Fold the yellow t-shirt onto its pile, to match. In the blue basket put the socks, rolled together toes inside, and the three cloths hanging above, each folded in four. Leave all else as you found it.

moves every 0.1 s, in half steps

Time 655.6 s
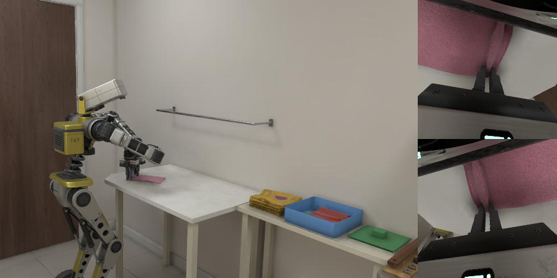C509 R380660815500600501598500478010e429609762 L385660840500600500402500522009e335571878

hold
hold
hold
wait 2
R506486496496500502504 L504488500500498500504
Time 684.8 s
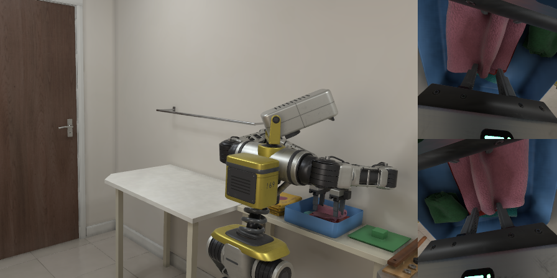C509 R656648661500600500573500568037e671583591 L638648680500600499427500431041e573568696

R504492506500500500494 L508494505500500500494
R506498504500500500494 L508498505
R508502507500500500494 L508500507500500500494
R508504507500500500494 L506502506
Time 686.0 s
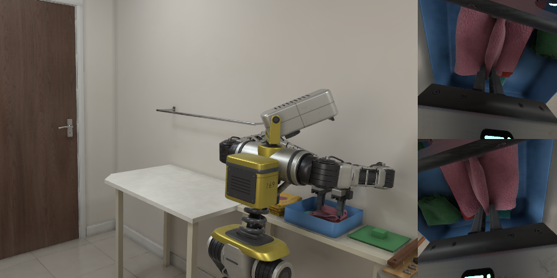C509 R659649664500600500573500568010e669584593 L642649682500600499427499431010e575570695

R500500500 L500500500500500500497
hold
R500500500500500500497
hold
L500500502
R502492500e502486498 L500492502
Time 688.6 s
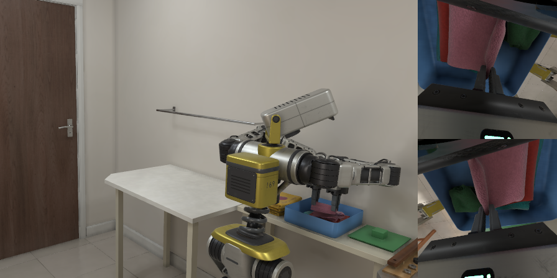C509 R649641654494600494573508568010e672580588 L631641673494600494427492432008e570564698

R492518493 L493516491
R496518496500500500500 L496518496
R500520498502500498500 L498520500502500498500
R502520500504500496500 L500520502502500496500e502498498
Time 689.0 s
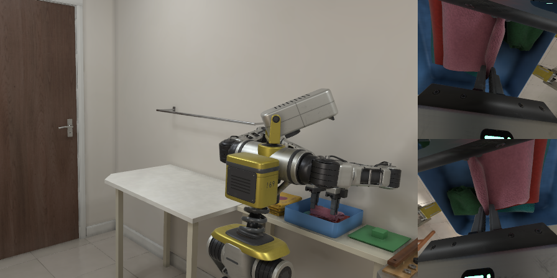C509 R649645653494600495573507568010e672582588 L631645672495600495427493432008e570566698

R506520506507500492500 L506520504506500494500e504498496
R509516511509500491500e500500500 L511518509509500491500
R513514513509500491500e500498500 L513516513509500489500
R515512513511500491500e502498496 L513512515509500491500
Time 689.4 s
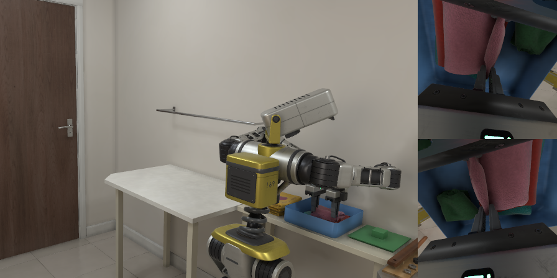C509 R651649656501600501573498568010e672583587 L633649674502600500427502432008e570566698

R511512511509500491500 L513510511509500493500
R510508507505500492497 L511506509506500494500
R506502504502500496500 L506502504504500496500
hold
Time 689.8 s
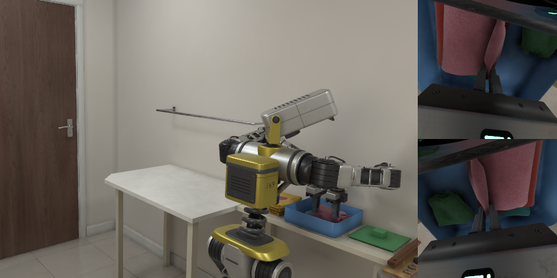C509 R652650657505600505573493568009e672583587 L635650676505600504427506432008e571566697

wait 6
L500502502
hold
L500502502
hold
hold
R502496502504500496500 L502492502504500496500
R504490502507500492500 L504486504507500492500
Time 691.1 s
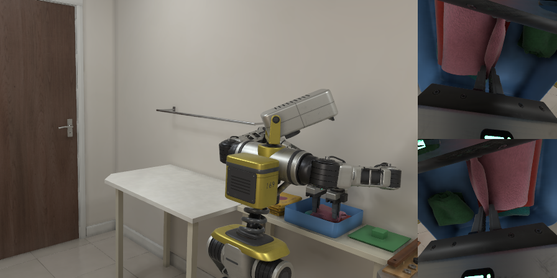C509 R652650657506600506573492568009e672583587 L635650676506600505427508432008e570565697

R506488504507500492500 L506488506507500492500
R510492507507500492500 L508494507507500492500
R511498509507500492500 L509496509507500492500
R509500509507500492500 L509498509507500492500
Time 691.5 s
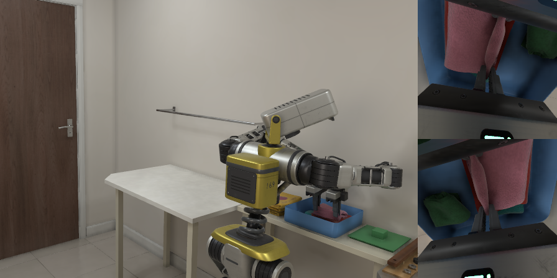C509 R654648658511599511572485568009e673582586 L636648678511599510428515433008e570564698

R506500506 L508500507
R504500504502500498519 L504500504502500498520
R508498507 L508498507
R513496511500500500533 L513496511500500500522
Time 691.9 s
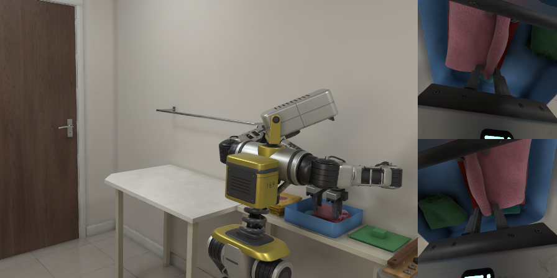C509 R655648660513598512572482567028e673582586 L637648679513598512428518433028e570563698

R515496515 L517496513
R515496515 L515498513
R509498509 L509498509
hold
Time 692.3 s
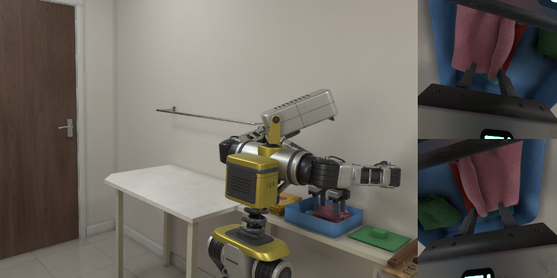C509 R658647662513598512572482567048e672582588 L640647682513598512428517433048e571564697

R500500500
hold
hold
R498502498493502508494 L498504498493498508494
R494504498487502513500 L494506496489498515500
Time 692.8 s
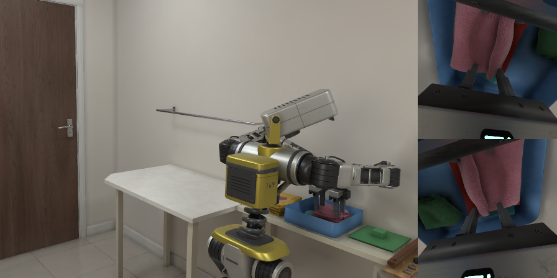C509 R658647662509599509573487567042e672582588 L640647681509599509428513432042e571565697

R494506498485500515494 L494508494487500517494
R494504496487500515500 L496504496487500513500e511506493
R496502496491500509494 L496502496491500509494
R498502498496500506500 L498500498496500506500
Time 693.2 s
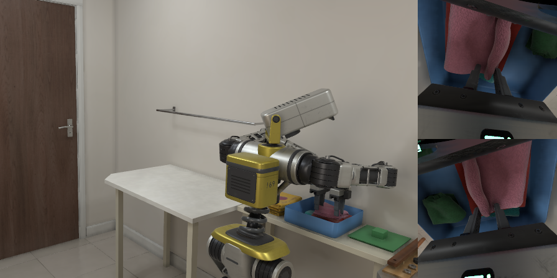C509 R657648662501600501573499568030e670583591 L639648680500600501427501431030e573567695

R498502498498500502494 L498502498498500502494
hold
R500500500500500500494 L500500500500500500494
hold
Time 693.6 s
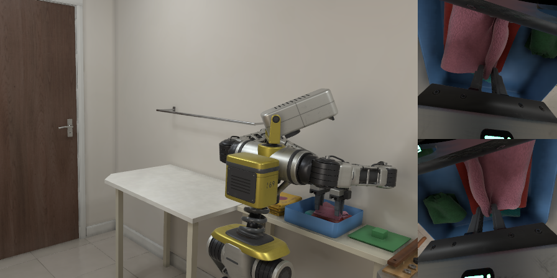C509 R657648661500600500573500568020e670583591 L639648680500600500427500431018e574567695

R500502500500500500494 L500500500500500500494
hold
R500500500500500500494 L500500500500500500496
hold
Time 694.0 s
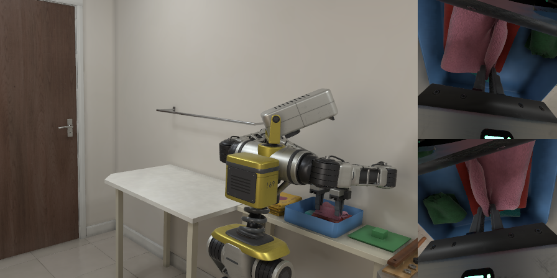C509 R657648661500600501573499568015e670583591 L639648680500600500427500431010e574567695

L500500500500500500497
hold
R500500498498500500495
hold
